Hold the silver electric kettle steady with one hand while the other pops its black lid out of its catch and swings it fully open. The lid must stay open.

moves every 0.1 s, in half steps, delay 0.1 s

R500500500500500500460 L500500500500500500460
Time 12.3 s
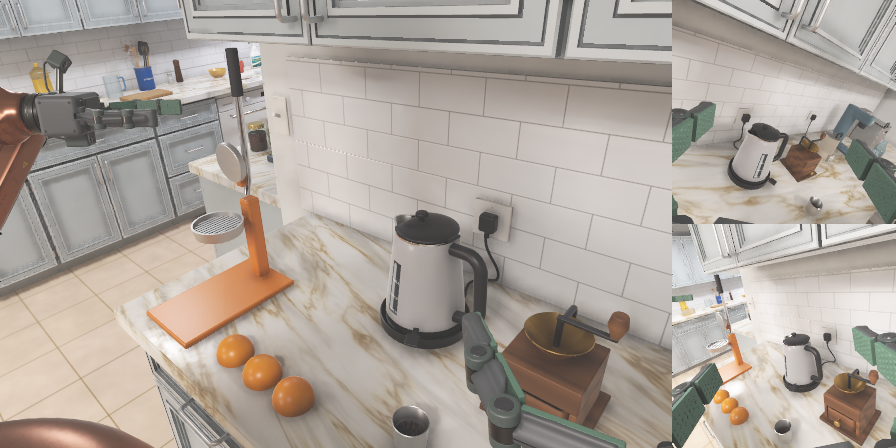C528 R534551310495507600599489505138e574621221 L429544437600507506507487401138e335608388

R501508512498502501460 L511504501501500502460
R503520530494504502460 L530512502501500504460
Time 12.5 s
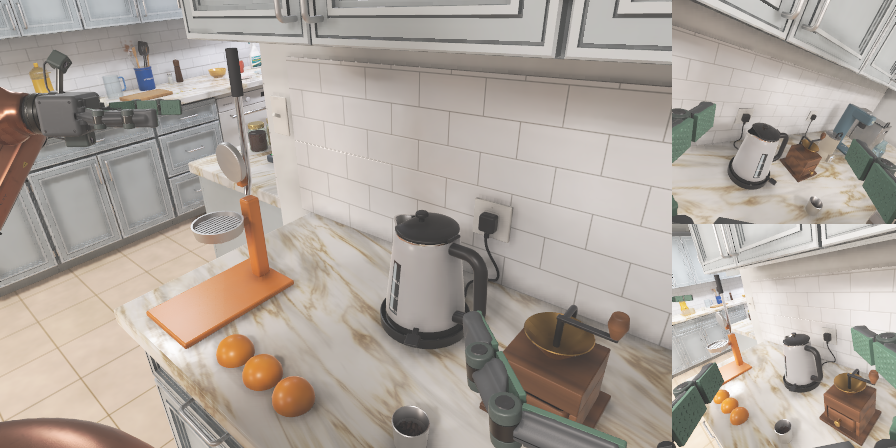C528 R534551310495507600599489505134e574621221 L429544437600507506507487401137e335608388

R505540559490508503460 L558524503501502512460
R511558585485510504460 L583534506502504516460
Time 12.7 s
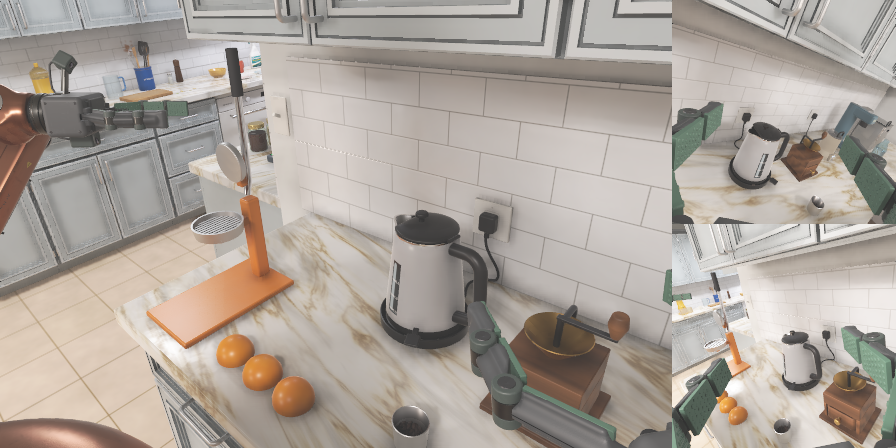C528 R534553314497509600599490504118e574621221 L432545438599509506507488401123e335608388

R512570603484514505460 L602542507505504519460
R514574609482514506460e511484553 L607544508503502520460
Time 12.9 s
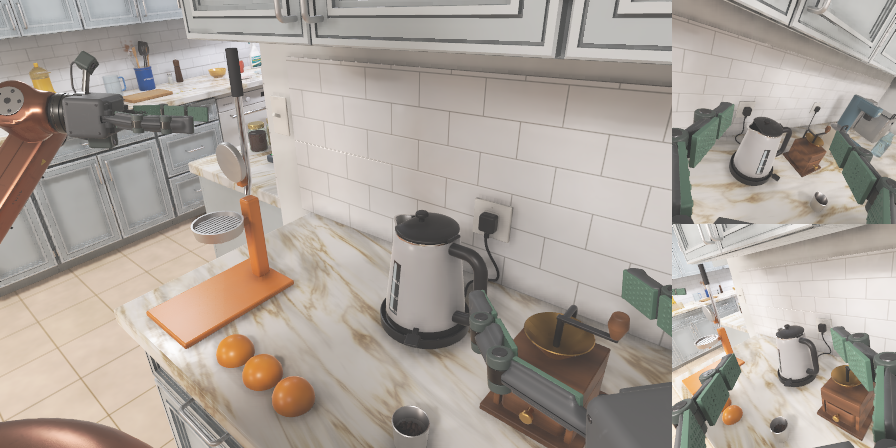C528 R535559322500514599600492501100e575620223 L440548438599514505506489401105e336605390

R514576609482514506465e506486563 L607546508503502520460
R514576609481514508500e505490575 L605546507503502520464
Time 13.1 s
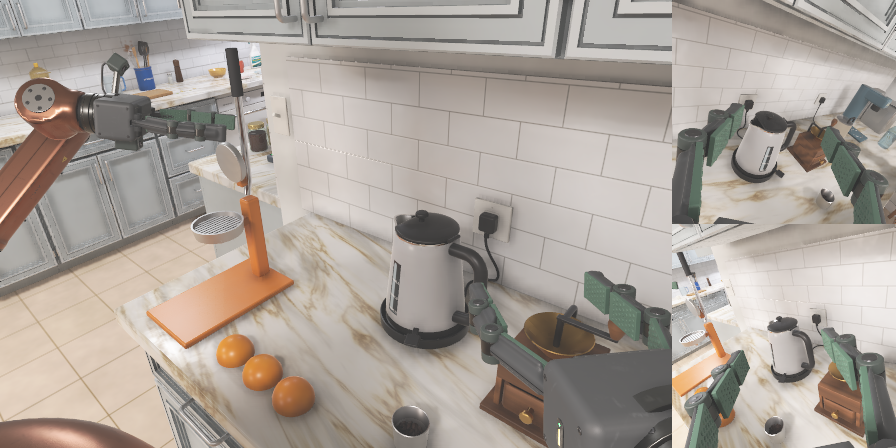C528 R536565332504519598600494497081e576618227 L450553439598521504506490401087e338600392

R514576609481514508500e501492580 L605546507505504519500
R515576610481516508500e498494588 L606548506505504519500
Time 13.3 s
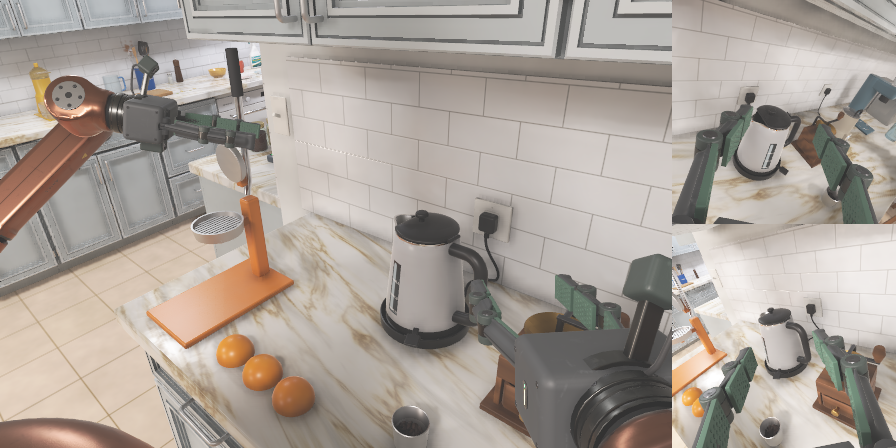C528 R538572342508525597600496493063e576618233 L459557440596527503505492400069e341594395

R515576610481516505500 L606548506505502519500
R515576610481514505500 L605548507505502519500
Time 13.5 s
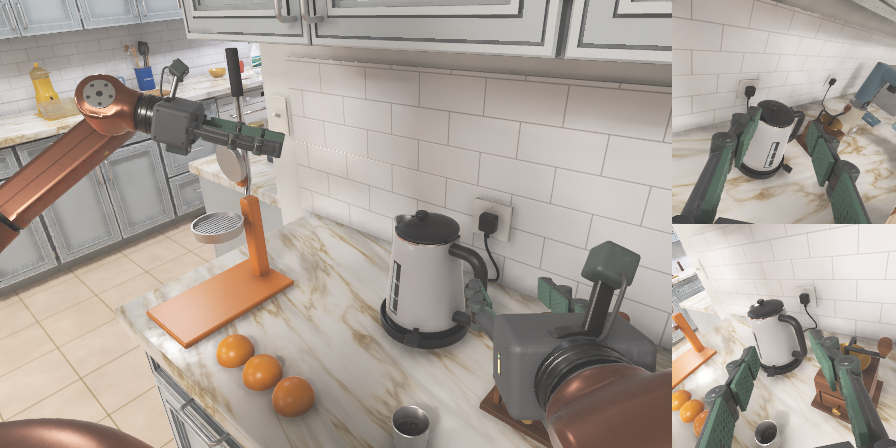C528 R539579352512531594599497489060e576617241 L469561440594533502504493400055e345588397

R515576610481514505500 L603546506505502519500
R515576610481514508500 L605548507503502520500
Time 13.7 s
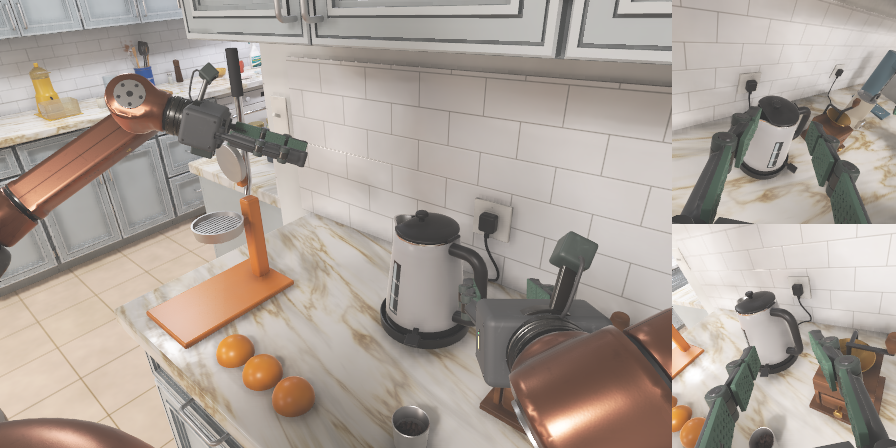C528 R540586362515537592599498484060e575617249 L478566441592539502504495400055e350584401

R516576609481516508500 L606550506503502520500
R516576609482514506500 L605552504503502520500
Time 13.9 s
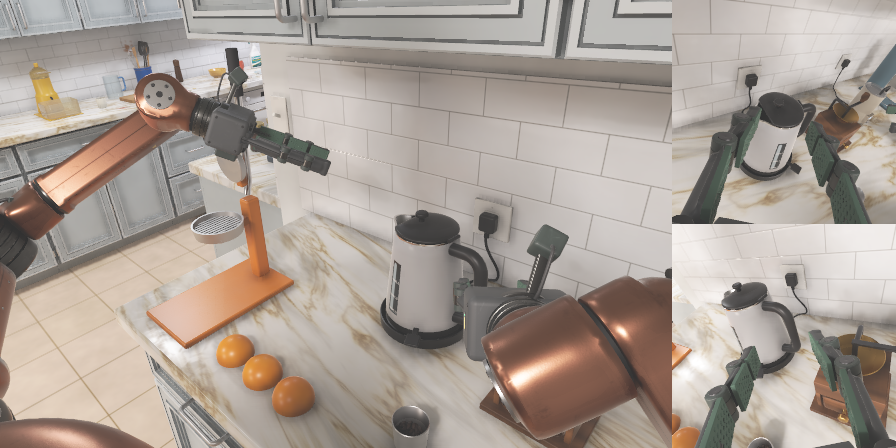C528 R542593372519543588598499480060e574617257 L487570442590544501503496400055e359584405

R518576608482514506500 L605552502505502519500
R520578606482514506500 L604554503505502519500
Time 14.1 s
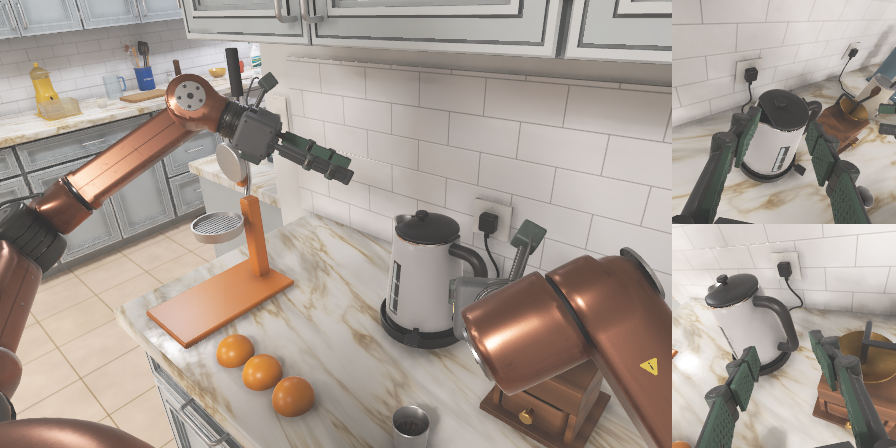C528 R543600382522548585597500476060e571617265 L497575443587550501503497400055e368584409

R521572598482514506500 L595552502505502519500
R519564586485512504500 L582548502502502516500
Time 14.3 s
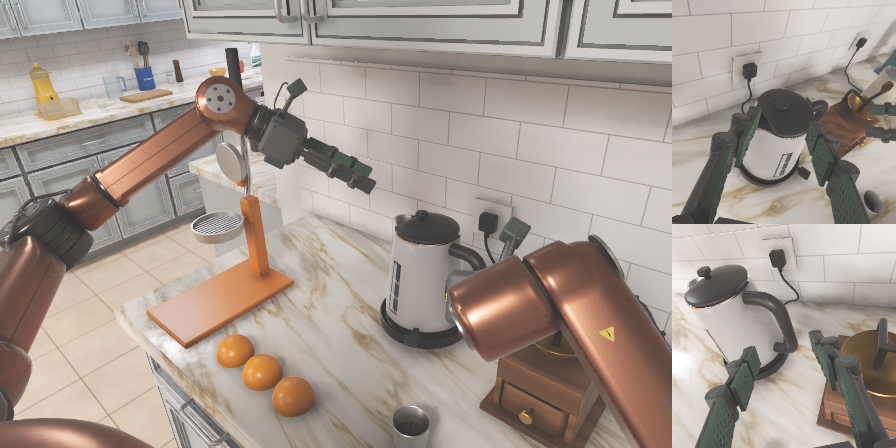C528 R545607391524554581596500471060e568617272 L506580443583555501502499400055e378585412

R517550568490510503500 L564538501501502512500
R512536549 L547530499
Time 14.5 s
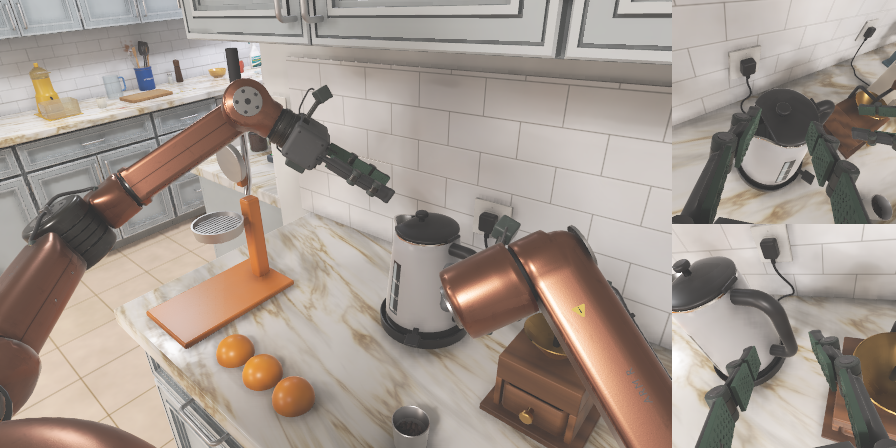C528 R547613399526558577595500468060e565617279 L513584443581559500501499400055e386585414

R509522531 L529518498502500503500
L513508497
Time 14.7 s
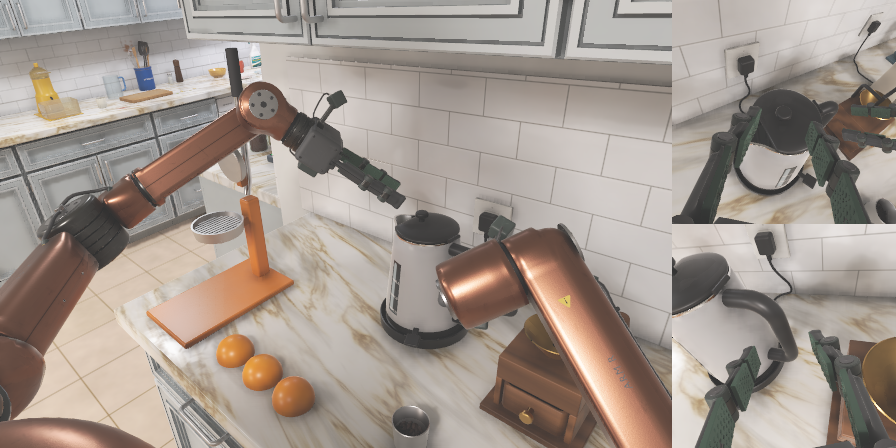C528 R548616403527559576594500466060e563617282 L517587443579561500500500400055e392585415

hold
hold
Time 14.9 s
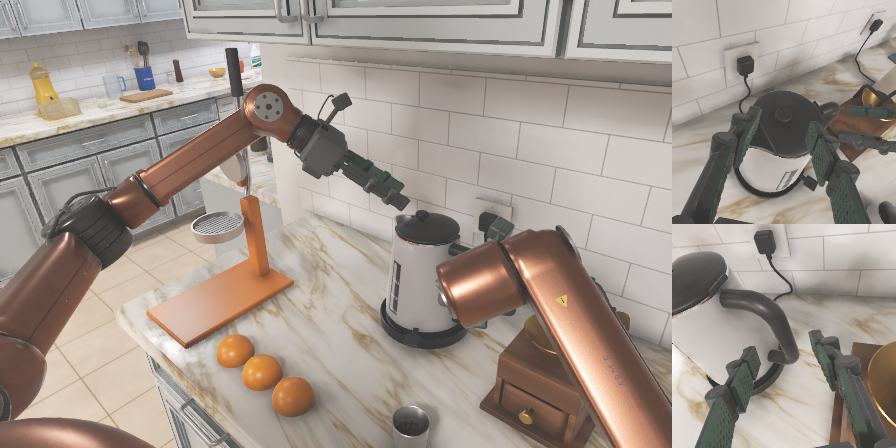C528 R549617405527559576594500466060e562617283 L519588443579561500500500400055e393585415

L500500500
R502500499
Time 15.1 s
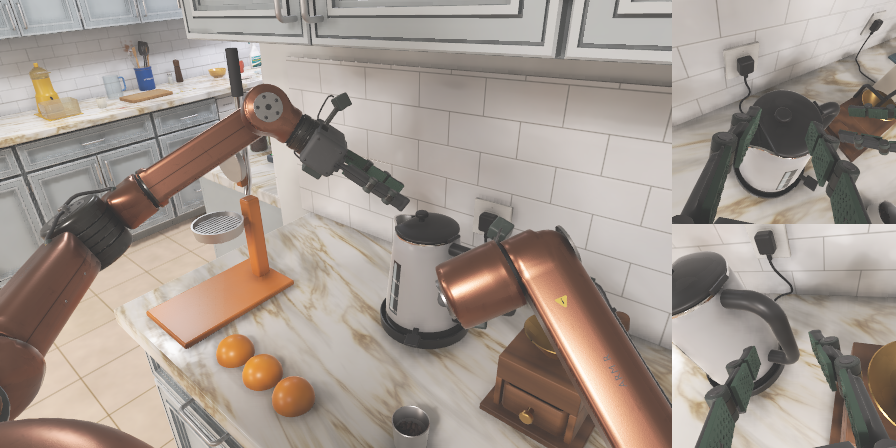C528 R548617405527559576594500466060e562617283 L518588443579561501500500400055e393585415

R507510512 L514512499
R512524531 L533528497
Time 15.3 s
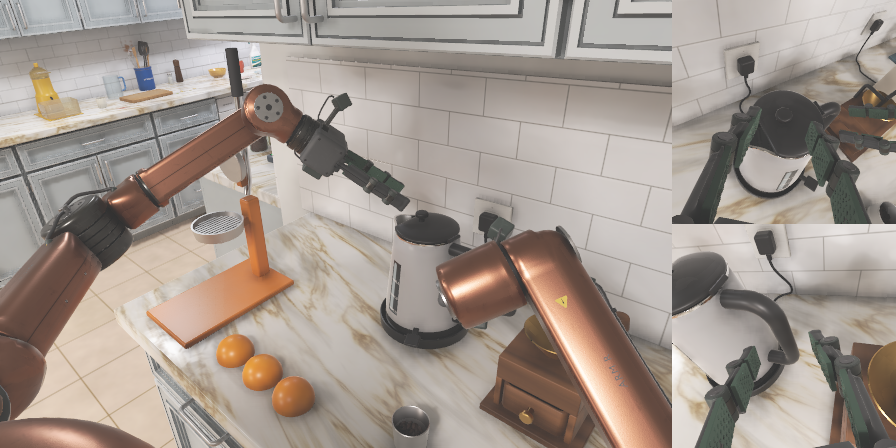C528 R549617405527559576594500466060e562617283 L519588443579561501500500400055e393585415

R517534545 L547542499
R517536548500500500484 L548542500499500498489
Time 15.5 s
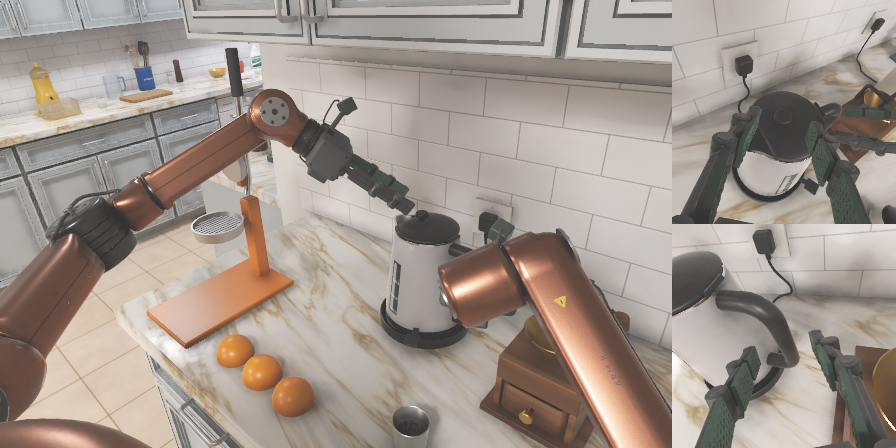C528 R550619408527559576594500466060e562618284 L522591443579561501500500400055e395586415

R514528537 L538532500
R508520524500500500500 L529522498
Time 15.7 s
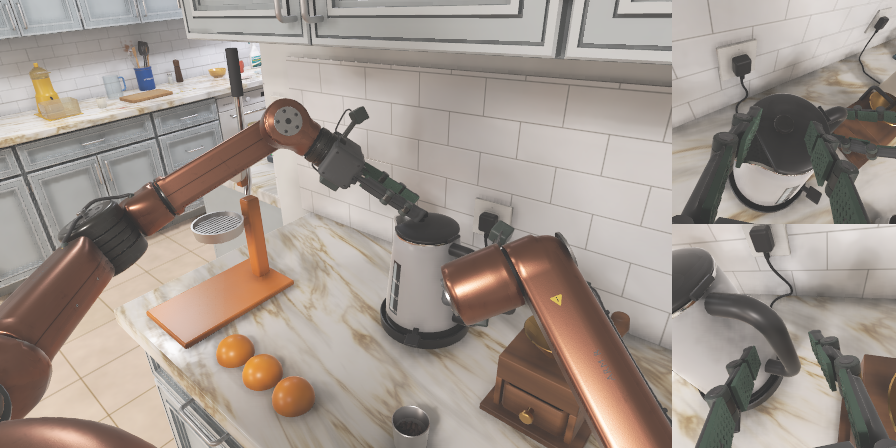C528 R552623412527559576594500466058e560618286 L526595443579561500500500400051e398588415

R505510514 L517512499500498500500
R505506506
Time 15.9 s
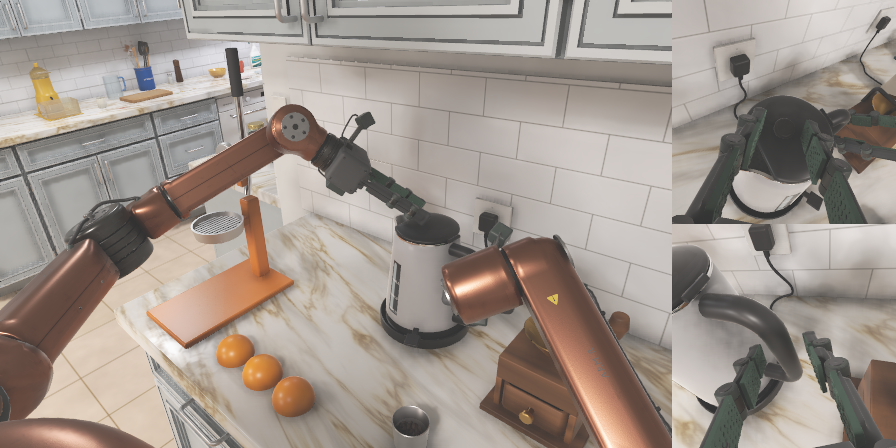C528 R552624414527559576594500466044e559619287 L529597443580561500500500400044e401590415

hold
R499498498500500500460 L499498498500500500460
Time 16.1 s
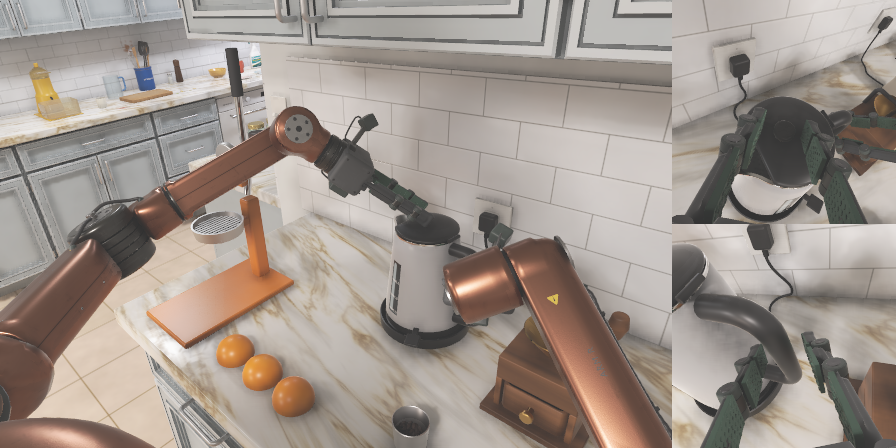C528 R553625415527559576594500466044e559619288 L530597443579561501501500400044e401590415

R499498498500500500460 L499498498500500500460
R499500498500500500460 L500500497500500500460
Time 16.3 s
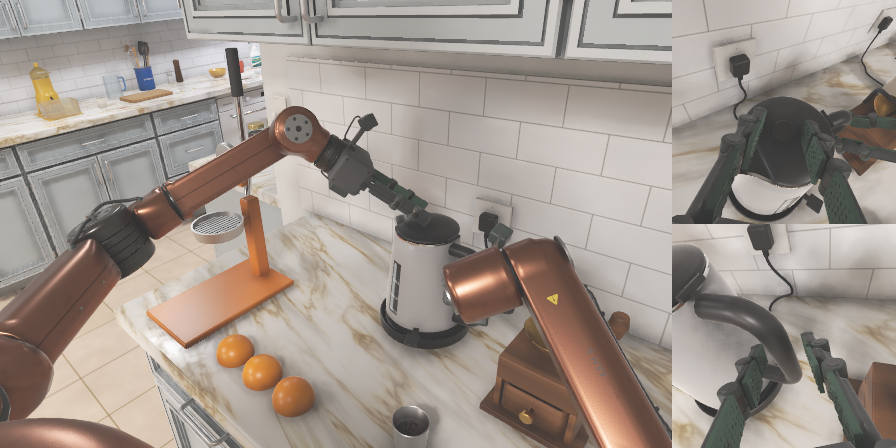C528 R553625415527559576594500466041e559619288 L529597443579561501501500400042e401590415

R500500500500500500463 L500500497500500500461
hold
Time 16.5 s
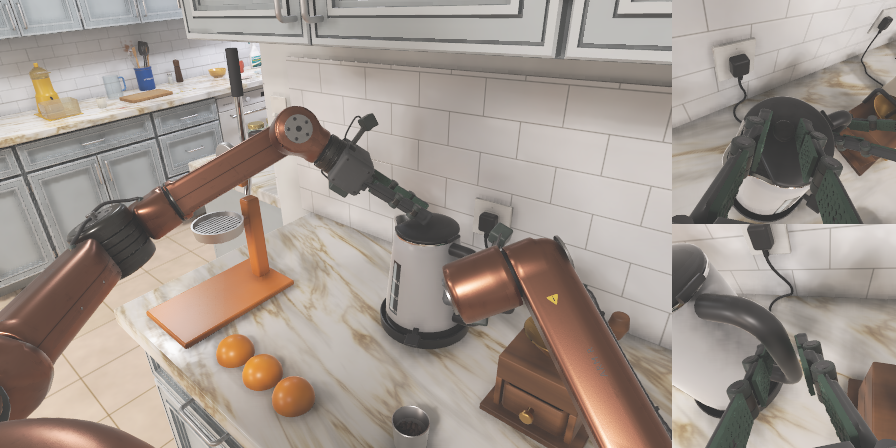C528 R553625415527559576594500466025e559619288 L530597443579561500501500400027e401590415

L498498501
hold
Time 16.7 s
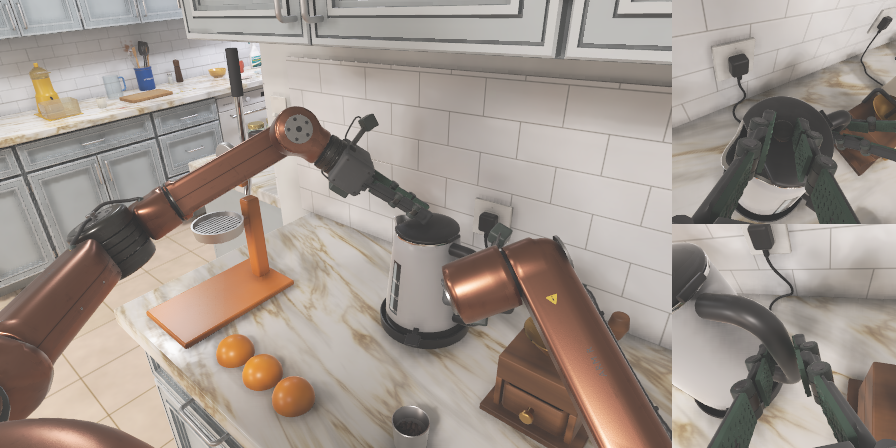C528 R552625415527559576594500466024e559619288 L530597443579561500501500400023e401590415

hold
hold
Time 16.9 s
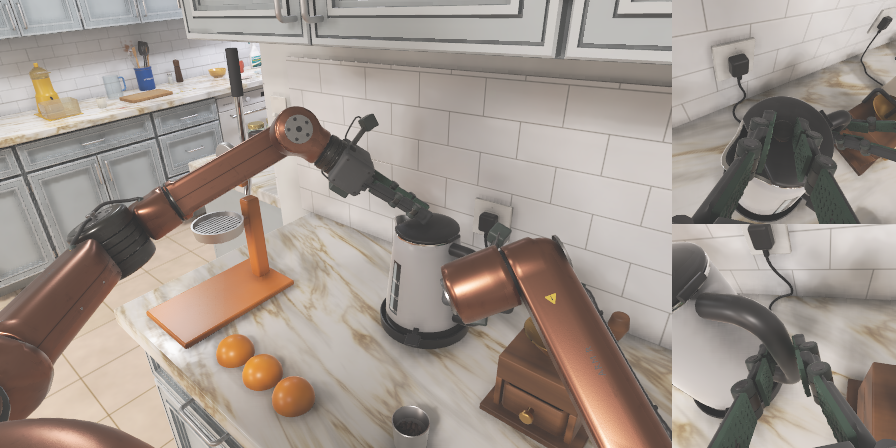C528 R552625415528559576594499466023e559618288 L530597443579561500501500400022e401590415

hold
L500494500505500504500
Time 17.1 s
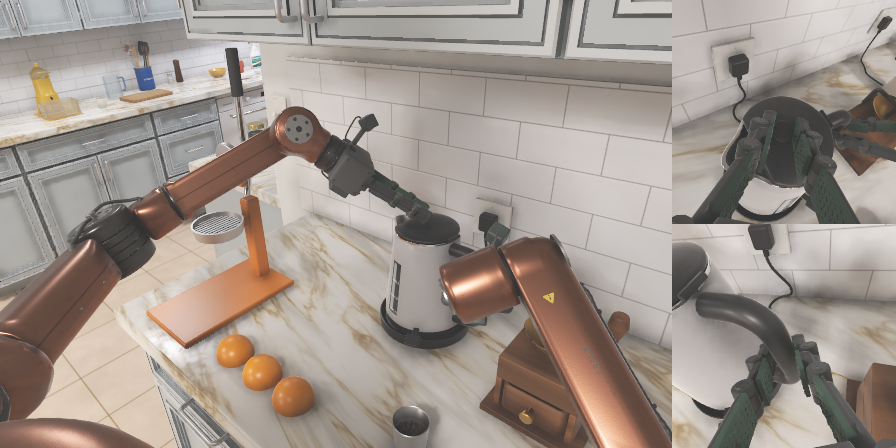C528 R552625415528559575594498466023e559618288 L530597443579561500501500400022e402590415

L502490499511500507500
L502486496514500512500
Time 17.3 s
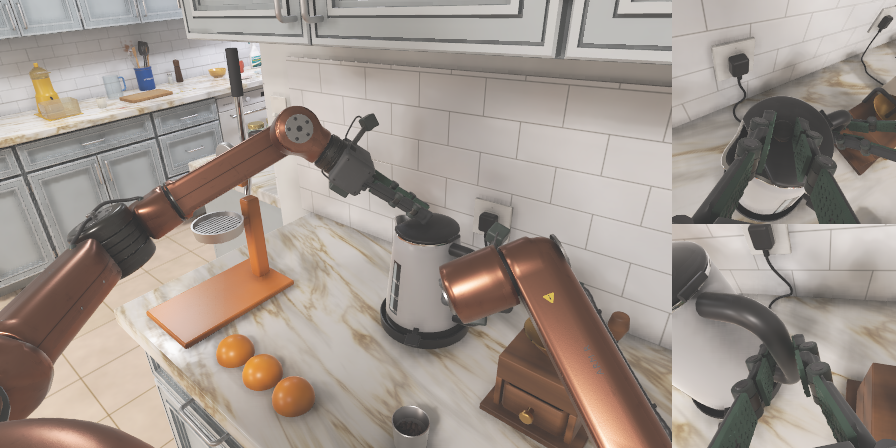C528 R552625415528559575594498466023e559618288 L530597443579562501501500400022e402590415

L504482495517500512500
L504478492519500511500
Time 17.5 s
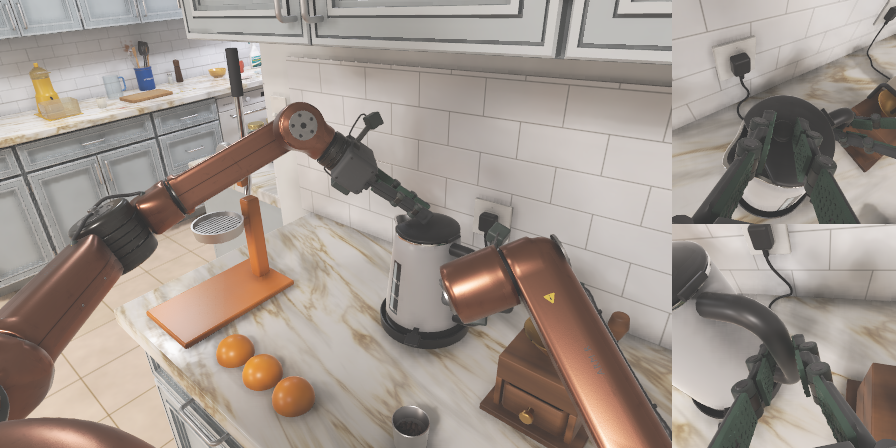C528 R553625415528559576594498466022e559618288 L530597443576565503501504400022e403587415

L504476492519500511500
L503472490522500508500
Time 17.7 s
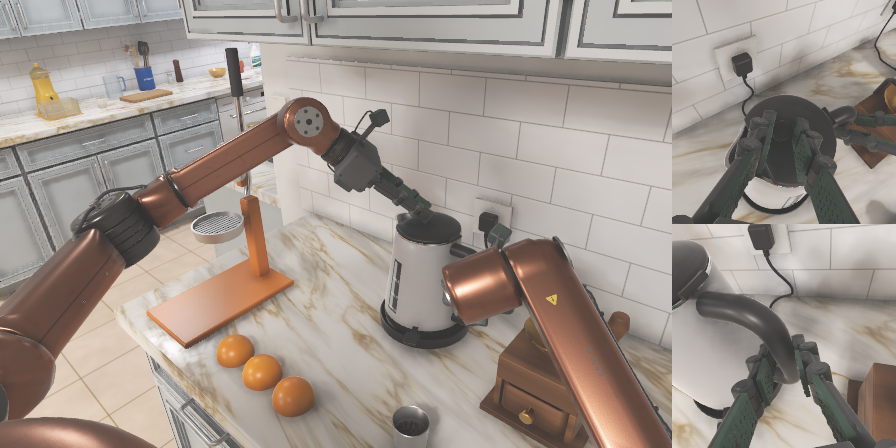C528 R553625415527559576594499467022e559619288 L531596442574567507500510401022e404585415

L501478489523502510500
L505478486525502509500
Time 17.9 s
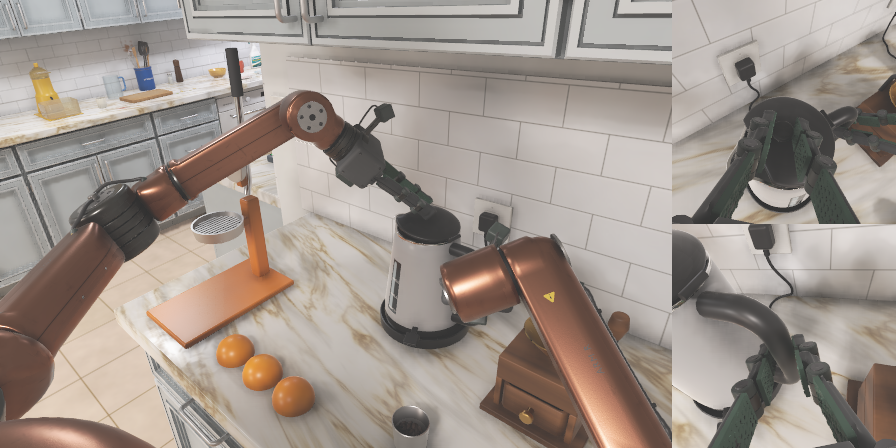C528 R552625415528559575594498467022e558618288 L531593441572569512500518402022e405581415

L509476483529504511500
L512474480533506513500
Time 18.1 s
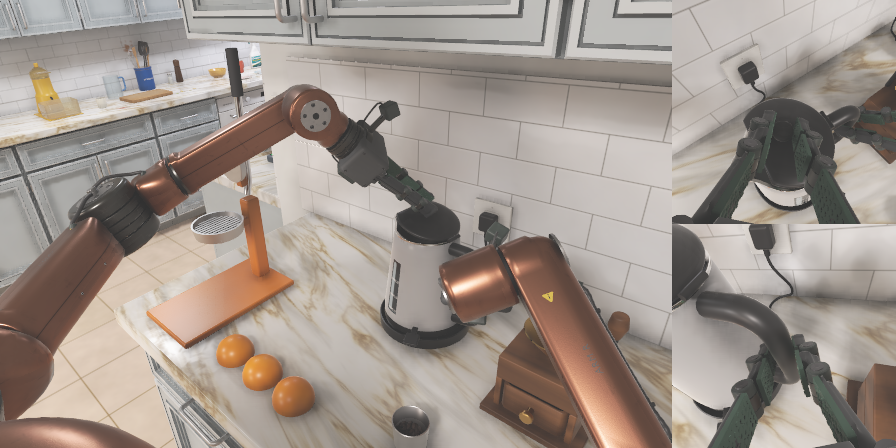C528 R552625415528559575594498467022e558618288 L532592440570570518498526403022e406579414

L516474478535506513500
L514476476535508513500
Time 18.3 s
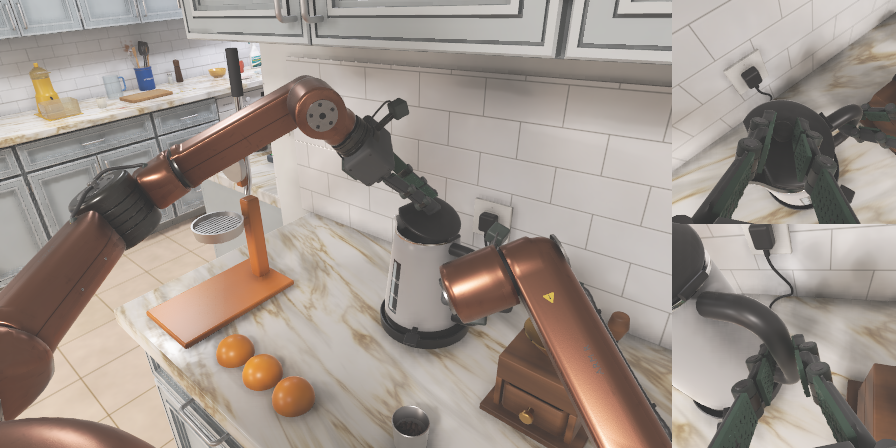C528 R552625415528559575594498466022e559618288 L533589439567570524495536407022e408575414

L515476473535508513500
L516478472537510515500
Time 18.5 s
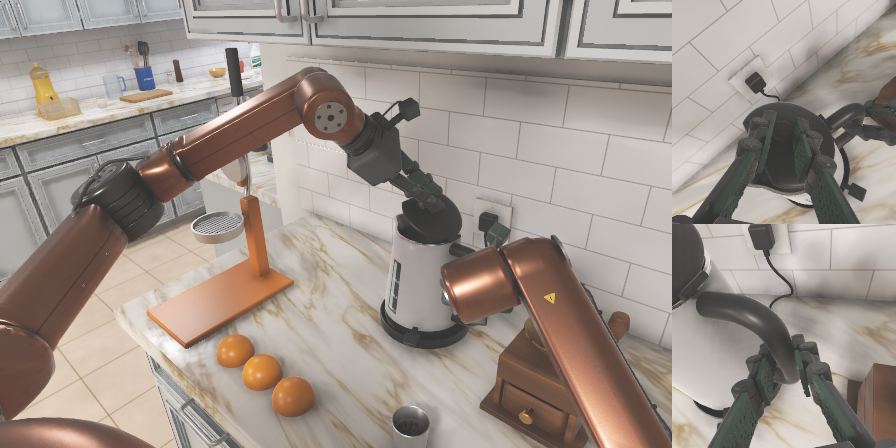C528 R552625415528559576594498467022e559618288 L534587437565570531492547412022e410572413

L518480471535510516500
L519482470534512517500
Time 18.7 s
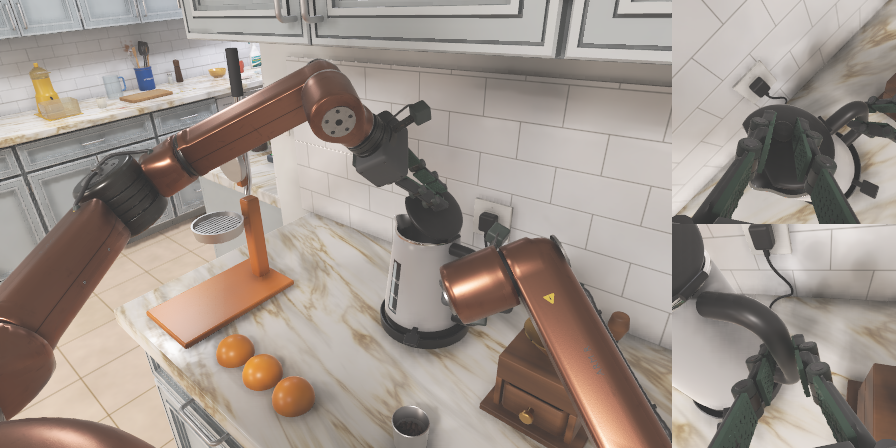C528 R552625415528559576594498467022e559618288 L536586434562569537487556418022e412569412

L519486470534512517500
L519488470534514517500
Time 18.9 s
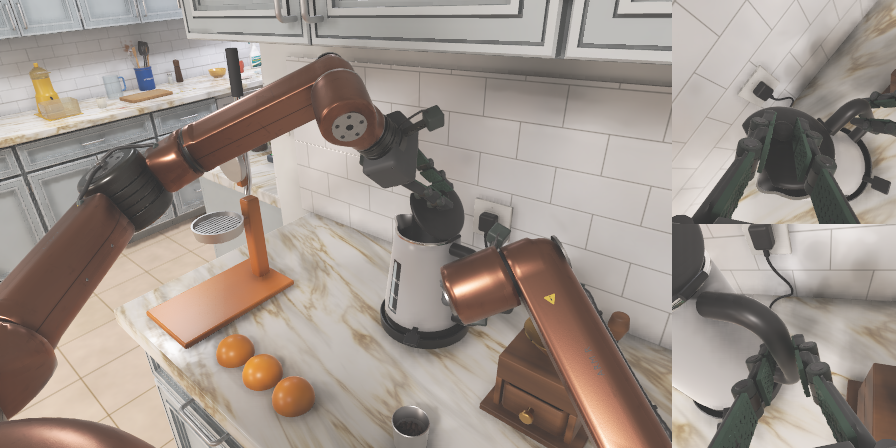C528 R552625415528559576594499467022e559618288 L538585432560568543481564426022e415566411

L518492471531512517500
L518494474528512516500
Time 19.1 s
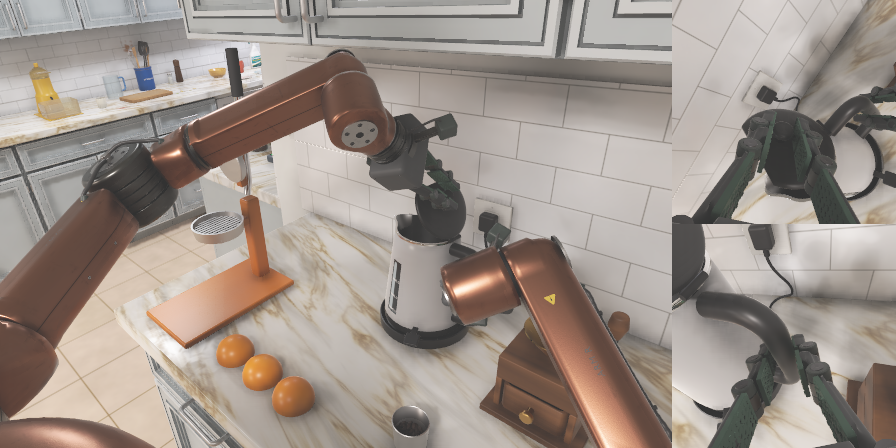C528 R552625415528559576594499466022e559618288 L540584429558566548474570434022e418564410

L518496474525512516500
L514498476524512514500
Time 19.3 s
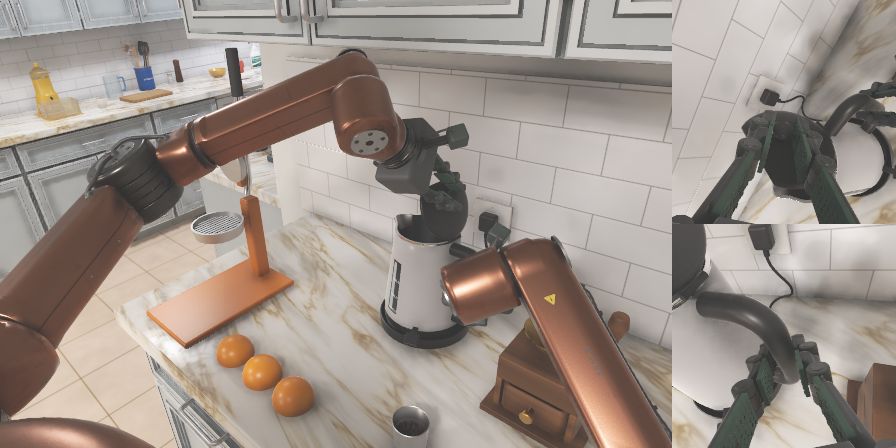C528 R553625415528559576594499466022e559618288 L541584427556565552468574441022e421562409

L513500477520510512500
L511500481516508511500
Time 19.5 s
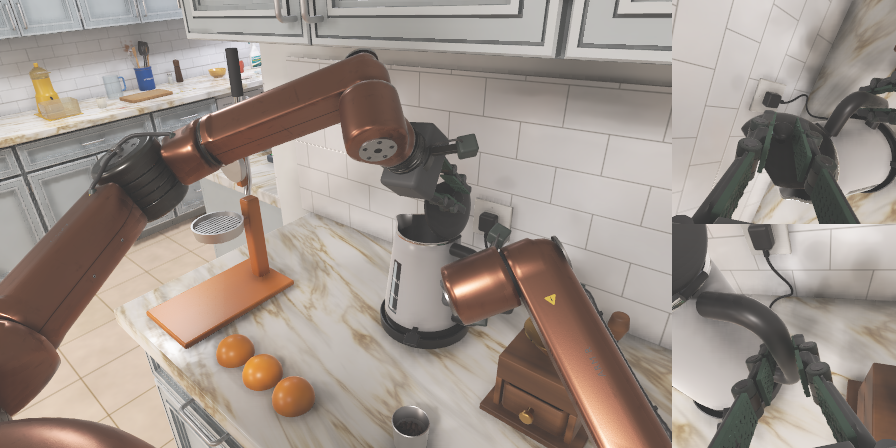C528 R553625415528559576594499466022e559618288 L543584425555563555462577448022e423560408

L509500485512506509500
L506500488509504508500
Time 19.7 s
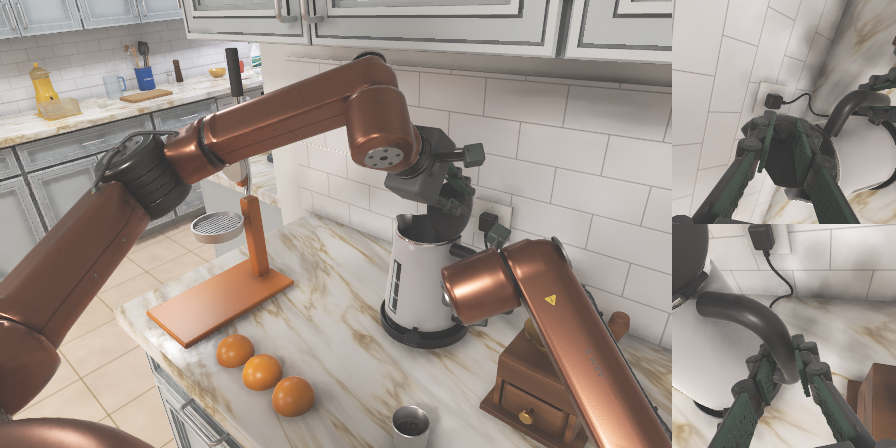C528 R553625415528559576594499467022e559619288 L544584424554562557459578453022e425560408

L505500491506504505500
hold
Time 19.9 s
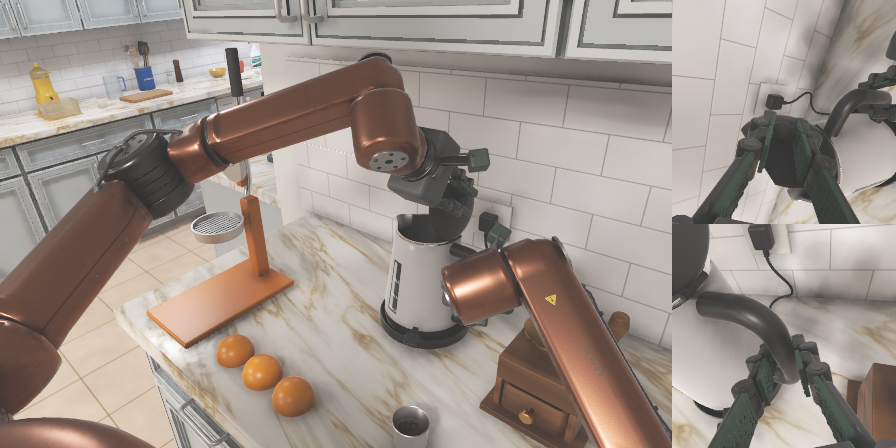C528 R553625415528559576594499467022e559619288 L544584423553562558456578456022e426559407

hold
hold
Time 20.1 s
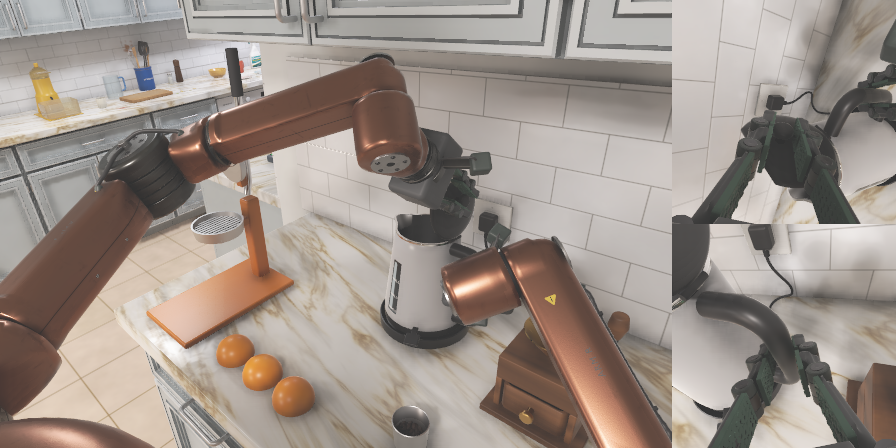C528 R553625415528559576594499467022e559619288 L545584423553562558455579458022e427559407

L500500497500498500517
hold
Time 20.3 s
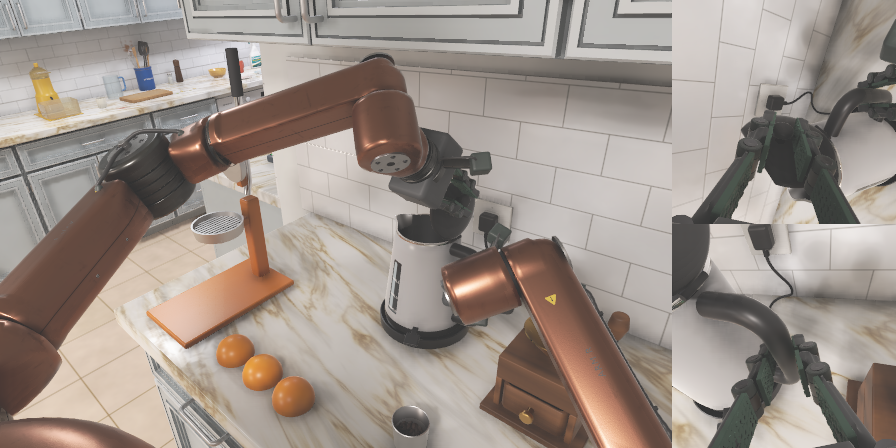C528 R553625415528559576594499467022e559619288 L545584423553562558455579457023e427559407

hold
L498500501500500500500
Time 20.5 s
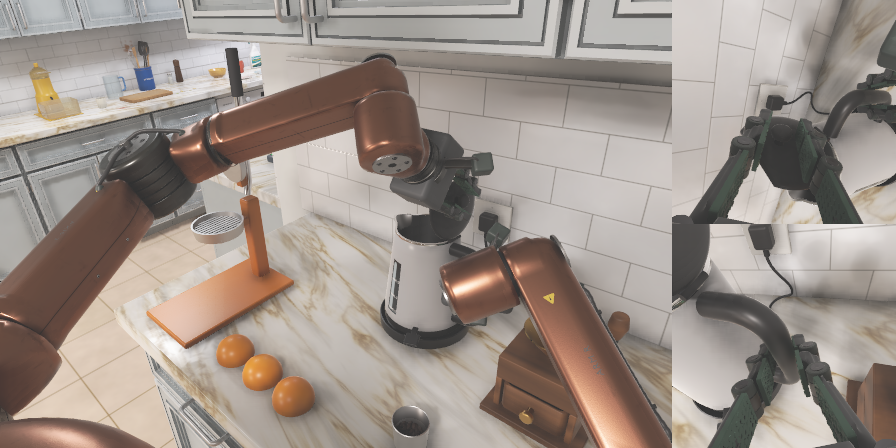C528 R552625415528559576594498466022e559618288 L545584423553562559455579457035e427558406

R500498497501500504533 L497498500500500500511
L491492492
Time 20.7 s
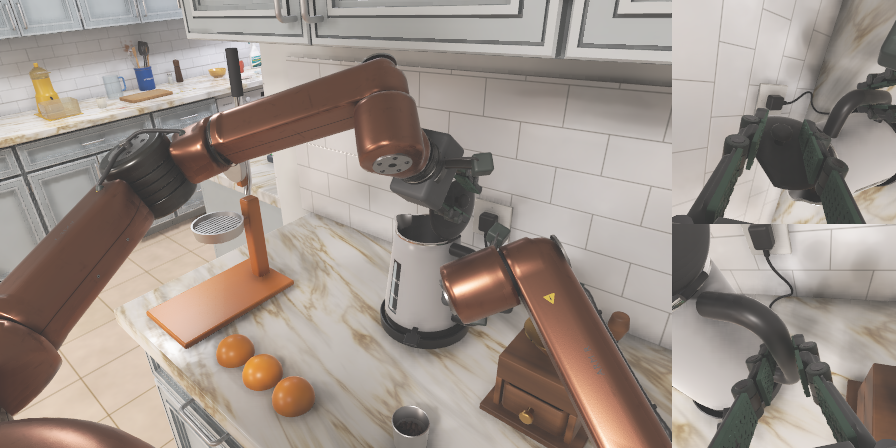C528 R552625415528559576594498467022e559618288 L545584423553562559455579457041e427558406

L485482481
L475470468
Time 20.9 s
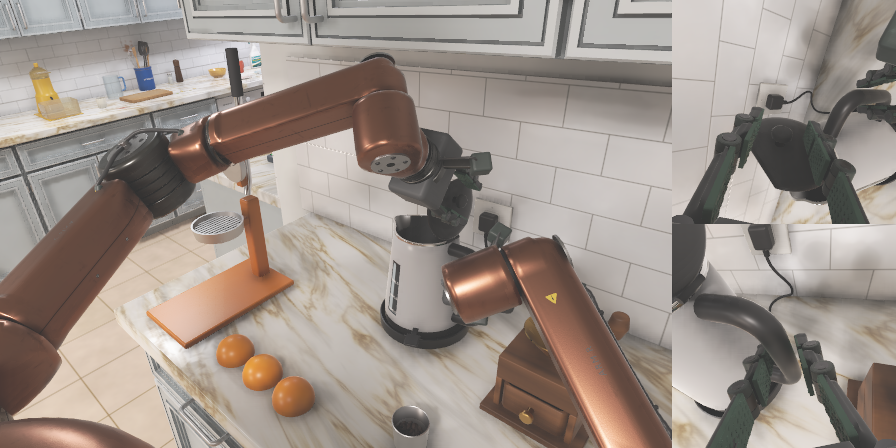C528 R553625415527559576594499466032e559618288 L544584422553562559455579457050e427558407

L466462460
L462460454
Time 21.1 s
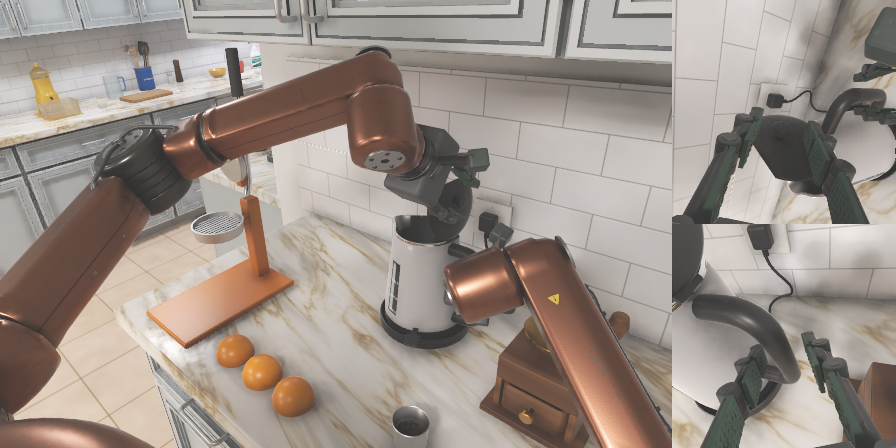C528 R553625415527559576594500466049e559618288 L542581419553561559456579457050e426557406

R498496497 L460462452
R495486484 L464464454
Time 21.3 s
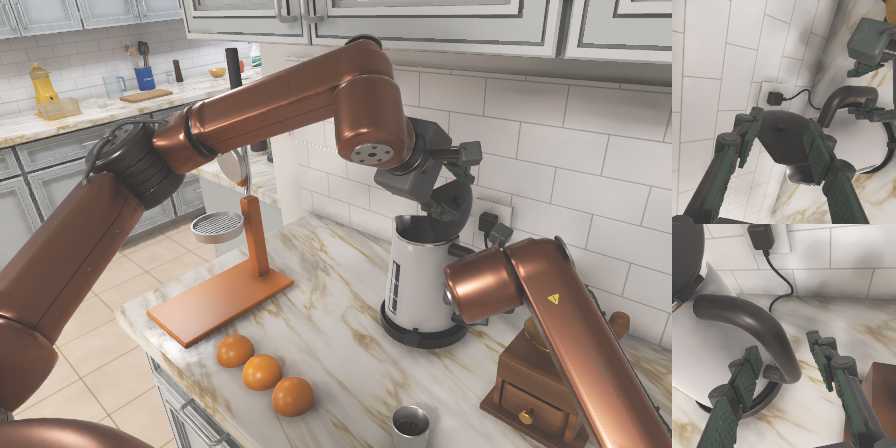C528 R553625415527559576594500466055e559619288 L538577415553561559456579457050e424555406

R489472466e509502485 L467468455
R480454445 L471474459
